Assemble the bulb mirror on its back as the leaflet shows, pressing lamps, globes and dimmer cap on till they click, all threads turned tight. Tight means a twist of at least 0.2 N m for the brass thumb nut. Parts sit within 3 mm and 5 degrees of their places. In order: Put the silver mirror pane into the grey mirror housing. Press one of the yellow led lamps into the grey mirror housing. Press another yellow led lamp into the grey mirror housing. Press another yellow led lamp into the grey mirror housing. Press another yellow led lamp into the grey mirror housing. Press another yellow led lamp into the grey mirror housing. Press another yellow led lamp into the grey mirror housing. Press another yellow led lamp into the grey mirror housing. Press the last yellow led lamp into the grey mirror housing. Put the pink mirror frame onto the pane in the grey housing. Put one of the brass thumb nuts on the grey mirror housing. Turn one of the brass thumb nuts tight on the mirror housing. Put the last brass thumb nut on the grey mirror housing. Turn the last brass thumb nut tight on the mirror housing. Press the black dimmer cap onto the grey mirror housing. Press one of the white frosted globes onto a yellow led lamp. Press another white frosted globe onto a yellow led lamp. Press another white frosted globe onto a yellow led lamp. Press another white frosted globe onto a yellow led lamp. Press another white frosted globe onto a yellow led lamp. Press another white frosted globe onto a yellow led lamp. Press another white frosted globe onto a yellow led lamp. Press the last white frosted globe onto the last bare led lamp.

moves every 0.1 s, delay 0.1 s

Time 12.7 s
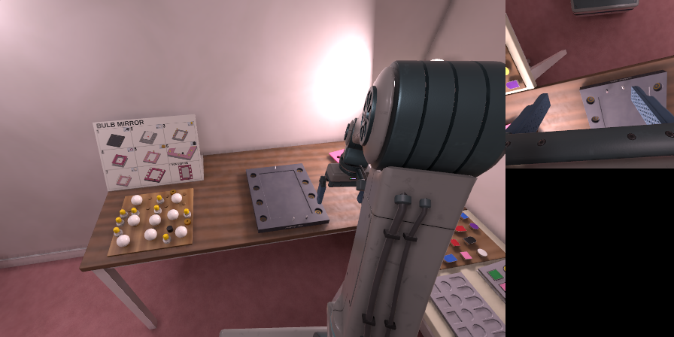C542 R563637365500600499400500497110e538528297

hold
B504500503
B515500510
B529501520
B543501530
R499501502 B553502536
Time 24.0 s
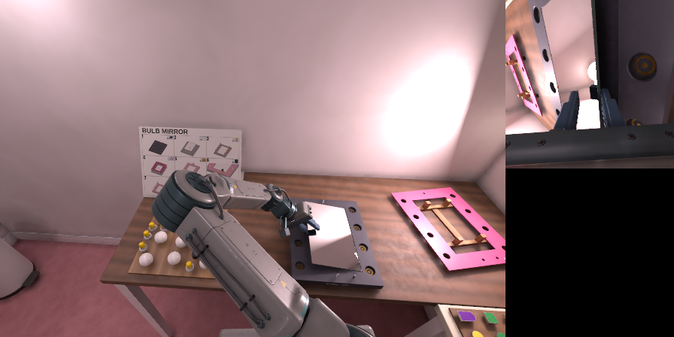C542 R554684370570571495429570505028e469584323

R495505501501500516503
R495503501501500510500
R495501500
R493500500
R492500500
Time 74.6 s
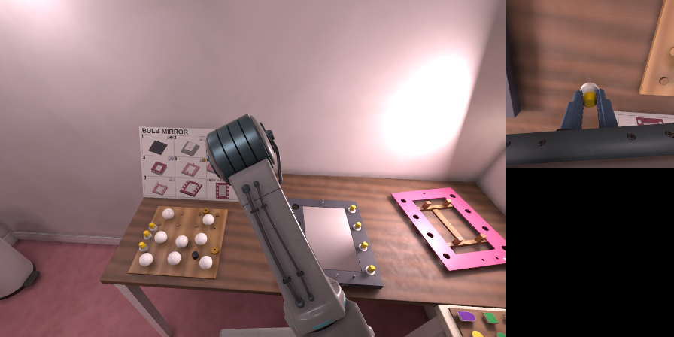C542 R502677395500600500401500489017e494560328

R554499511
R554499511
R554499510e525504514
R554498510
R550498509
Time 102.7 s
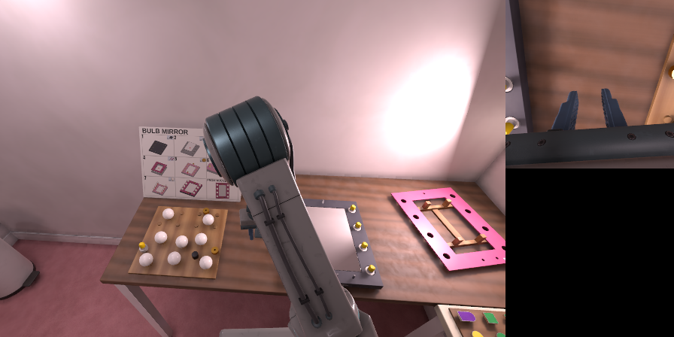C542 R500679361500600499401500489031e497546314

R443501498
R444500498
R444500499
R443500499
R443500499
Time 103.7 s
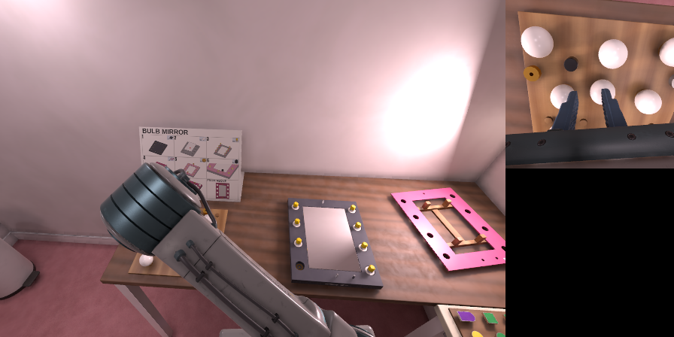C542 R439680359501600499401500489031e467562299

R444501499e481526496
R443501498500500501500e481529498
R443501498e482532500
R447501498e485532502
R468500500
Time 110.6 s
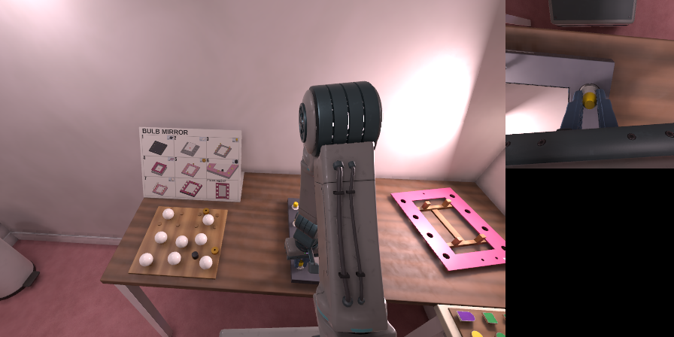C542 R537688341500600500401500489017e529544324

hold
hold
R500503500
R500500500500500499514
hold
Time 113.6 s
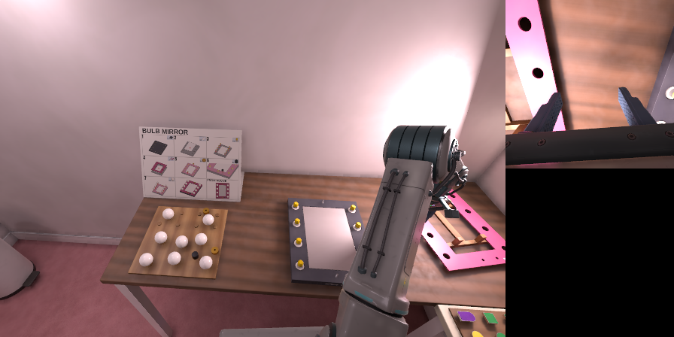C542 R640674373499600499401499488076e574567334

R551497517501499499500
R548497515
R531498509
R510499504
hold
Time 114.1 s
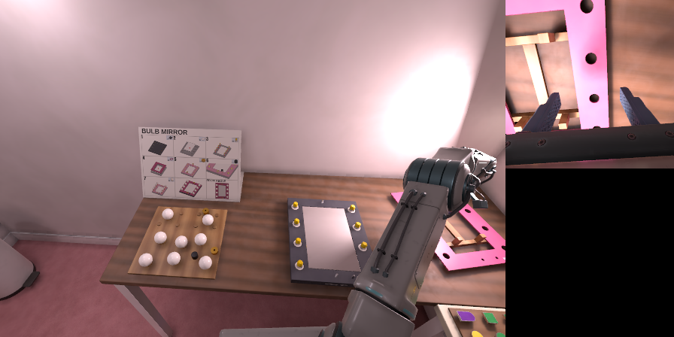C542 R661673380499600499401499487080e591586334

hold
R501500500
hold
R500512500e499508504
R499533501
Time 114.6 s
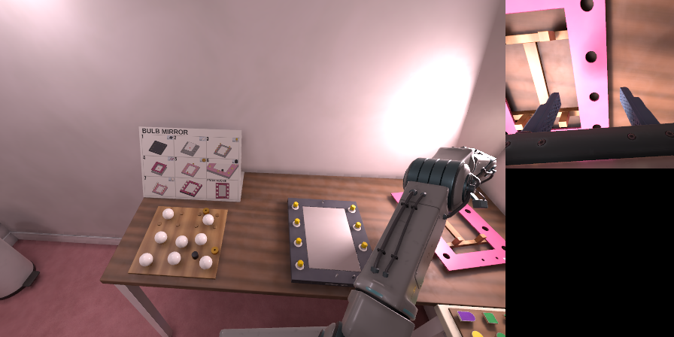C542 R661673380500600500401500487080e592586334

R499546502
R500543502
R500531500
R500516500
R500505500
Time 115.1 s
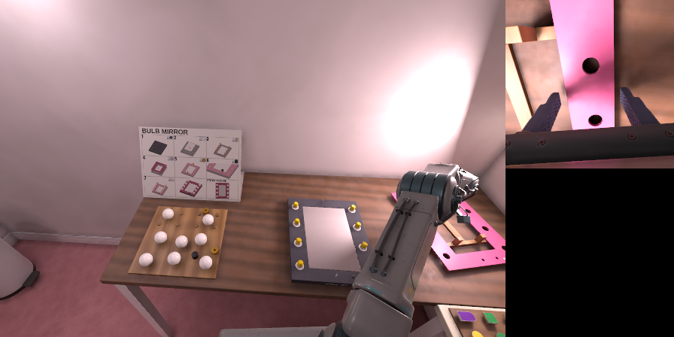C542 R661692381499600500401499487080e594597336

R500501500
hold
R500500500500500500460
R500500500500500500460
R500500500500500500460
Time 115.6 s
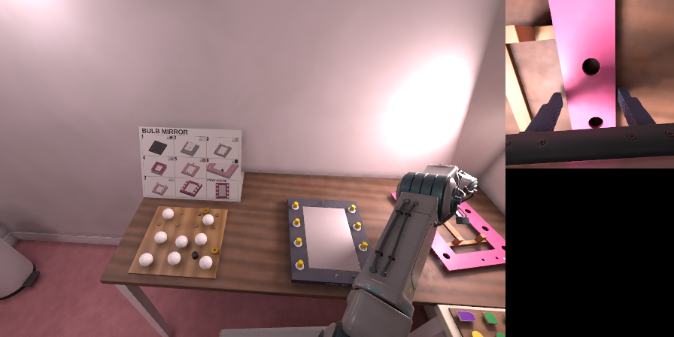C542 R661693381500600500401500487063e594598336

R500500500500500500490
R500497500500500500490
R500482500500500500490
R500465499
R498455499
R492456500500501499500
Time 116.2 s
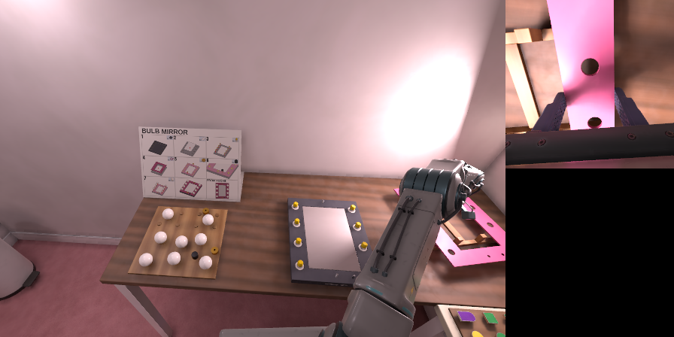C542 R660684380498600500401498488063e593594335

R474471498500502499500
R456488496500502499500e461458507
R445496495500502499500e456461508
R444498495500502499500
R445499494500502499500
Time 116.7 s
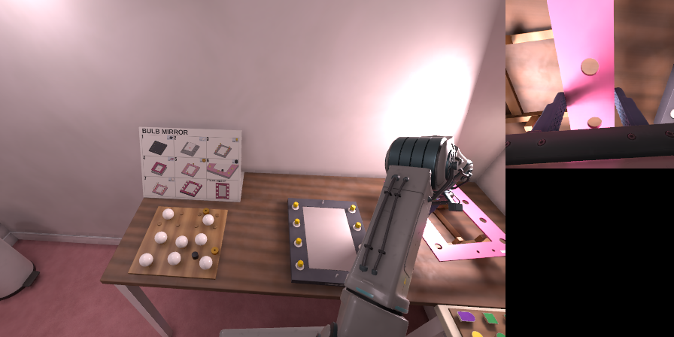C542 R641674379499600500400499491063e579574336

R445499495500503499500
R445500496499503500500
R445501495499502500500
R445501495500502499500
R445501495500502499500e464483496
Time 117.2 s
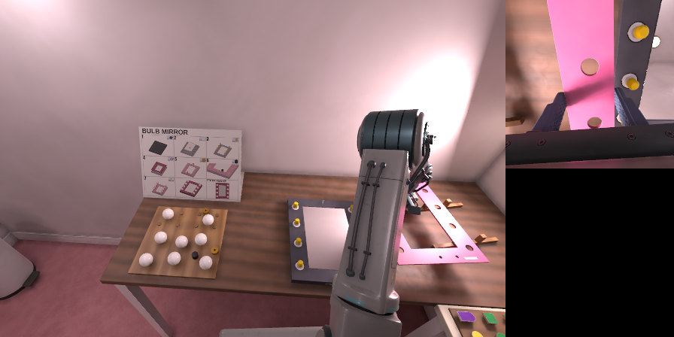C542 R611675376499600500400499497063e560560335

R445502495500502500500e464486496
R445503495500503500500
R445503495
R445503495500502499500
R445504495499502499500
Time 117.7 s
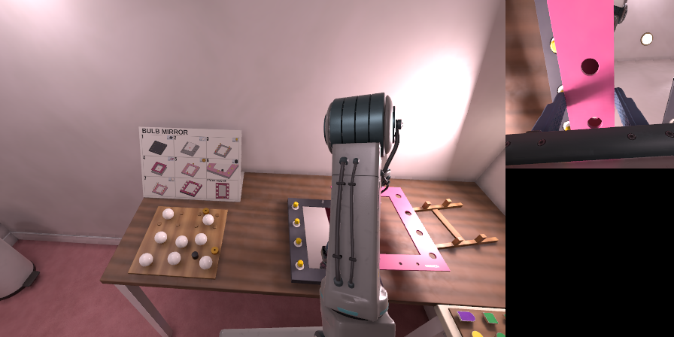C542 R581676373499600500400499502063e542552332

R445504495499503499500
R445505495500502500500
R449504495500502500500
R469502497e478499496
R489500499
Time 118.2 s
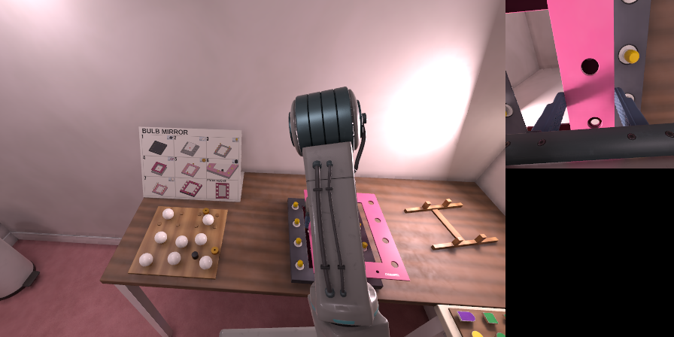C542 R553679371499600500400499507063e527548329

hold
hold
R500499500500500498500
R499500500
R491500501500500498500
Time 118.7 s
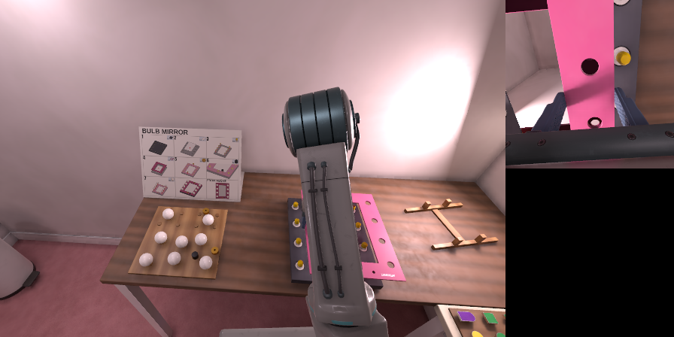C542 R552679371499600500400499507063e524548328

R482501501500500498500
R476501502500500497500
R477502502
R484506501
R491510500
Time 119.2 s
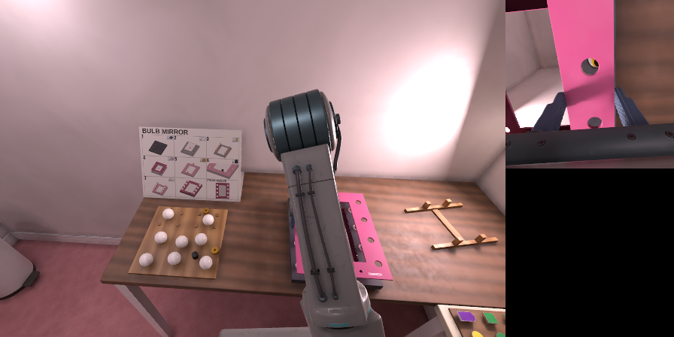C542 R543680372501600500400501507063e517549327

R497511500
R500510500
R501510500
R500510500
R500511500500500499500
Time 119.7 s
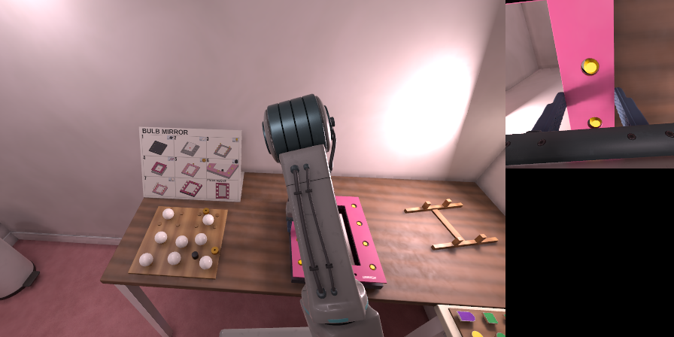C542 R541686372502600500400502507063e517552331

R502510500
R501505500
hold
hold
hold
R500502500500500499514
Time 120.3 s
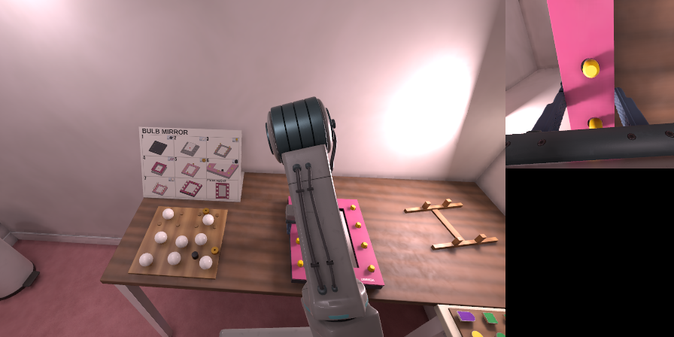C542 R541690372501600500400501507063e518555333

hold
hold
hold
hold
hold
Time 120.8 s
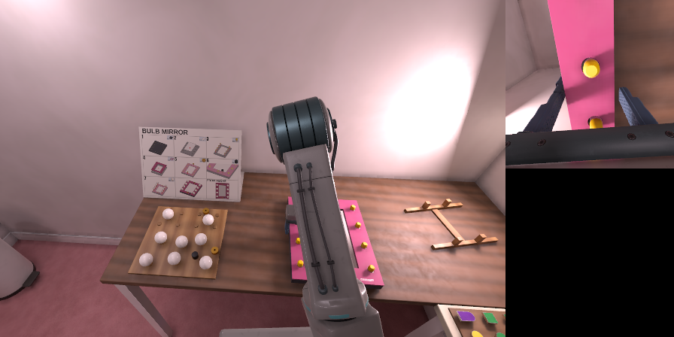C542 R541690372501600500400501507077e519555333

R497499500500500500497
R488490498
R475482495500499500491
R461484491500497500500e472488479
R451492489500496500494e469493480
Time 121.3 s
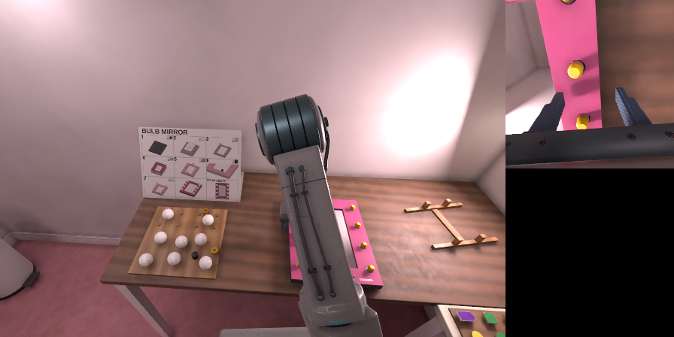C542 R534685370501600500400501506068e514552330

R448496489500496501500e470496481
R448497488500496501493e471497481
R447496488500497500500e472498480
R446496488499497500494e472499480
R447496489499496501500e473500480
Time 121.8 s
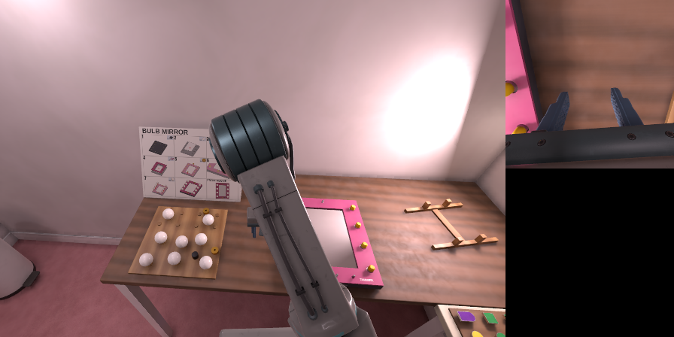C542 R506683364501600500400501499049e498549319

R448497489500496501494
R447497488500496501500
R447497488500496500493
R448497488500497500500
R451497489500497501500
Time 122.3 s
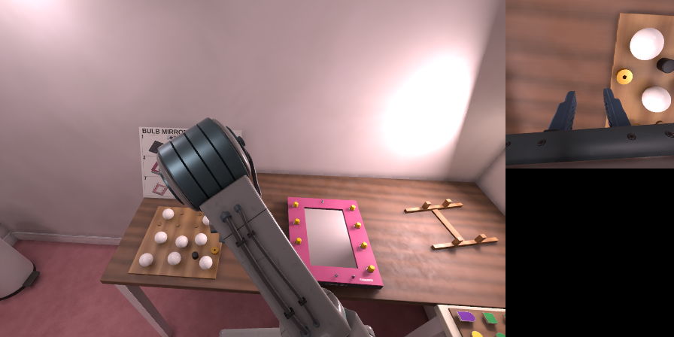C542 R477681358501600500400501492036e484551308

R469498494
R490499498
hold
hold
R500516500500499500500
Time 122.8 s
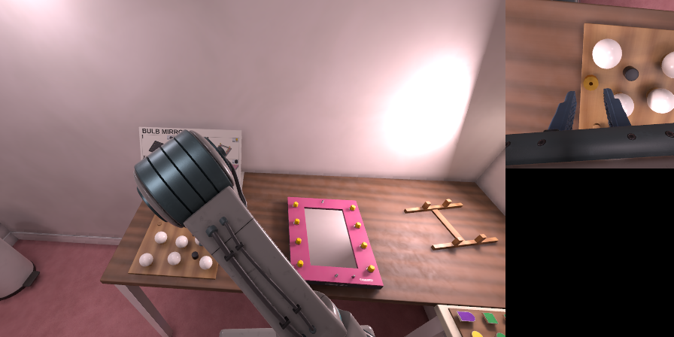C542 R467680356500600500400500490036e478552303

R499530500
R500531500e490519514
R500521500
R500511500
R500505500
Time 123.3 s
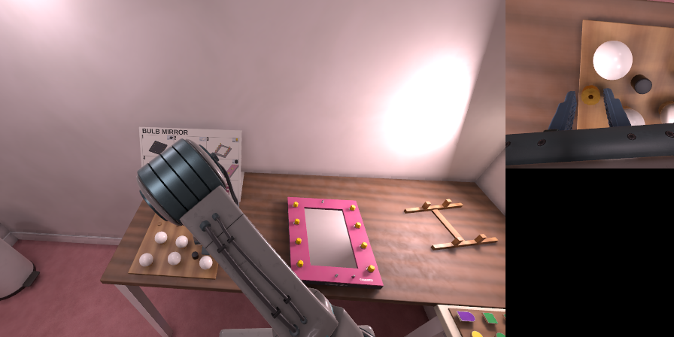C542 R467692356500600500401500489036e475559308

hold
hold
R501500500500500500463
hold
hold
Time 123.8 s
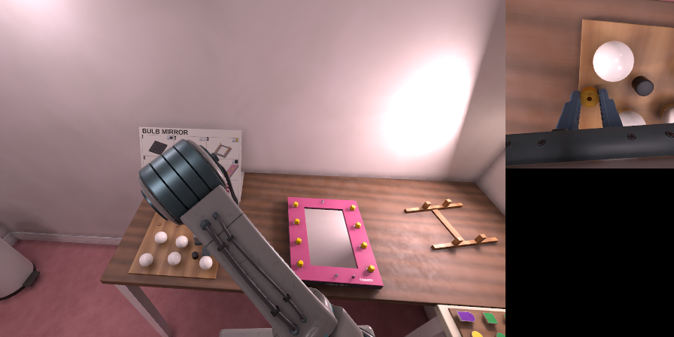C542 R467693356500600500401500489024e475560309

R500500500
R502498500
R510487499500501500500
R521476497
R537479494500502500500
R550489493500503500500
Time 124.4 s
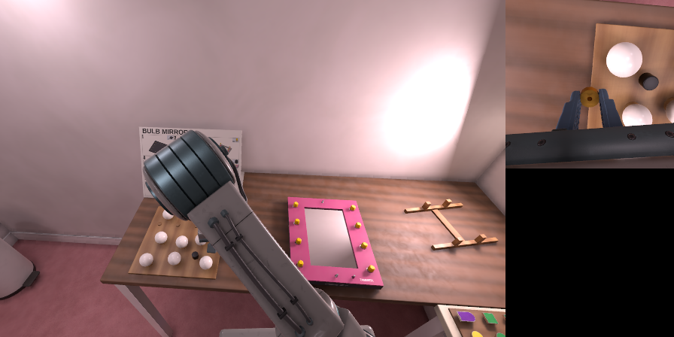C542 R473687355500600500400500490024e478555308

R555494492500503500500
R556494491499503500500
R555495491499503499500e531487508
R555495491500503499500e531488507
R555494489500503499500e534488506
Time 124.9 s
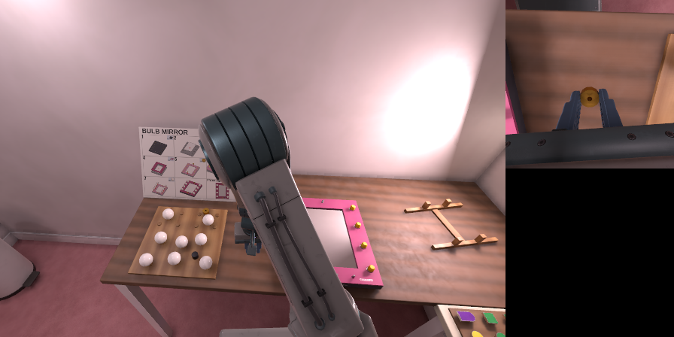C542 R502683350500600499400500496024e496545312

R556494487500503500500e536488506
R555495486500503500500e537490505
R554495486500503499500
R554495485
R554494484499503500500
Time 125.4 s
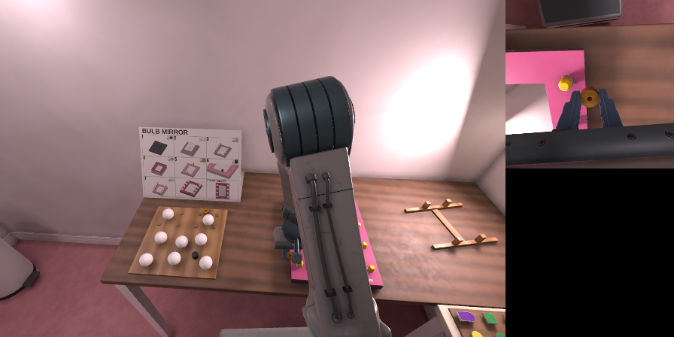C542 R531680343500600500400500501024e516539315

R554494483500503500500
R553495482500503499500
R553495481500503499500
R549495482500503499500
R531497488
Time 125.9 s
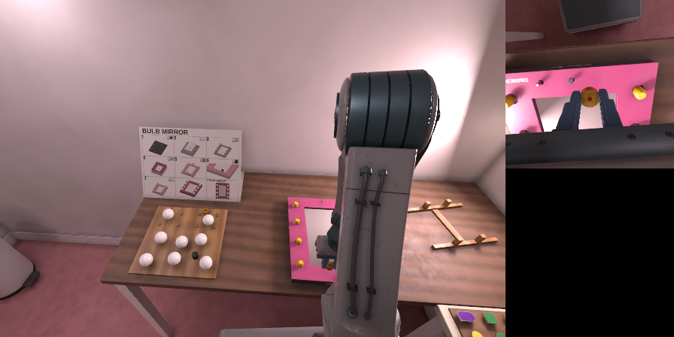C542 R560677334500600500400500507024e537536313

hold
hold
hold
hold
hold
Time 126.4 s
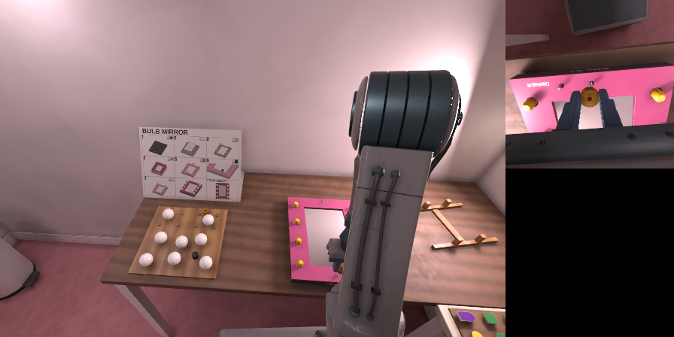C542 R565677332501600500400501507024e541535312

hold
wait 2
R499508500
R499516501
R500516501
R500511501
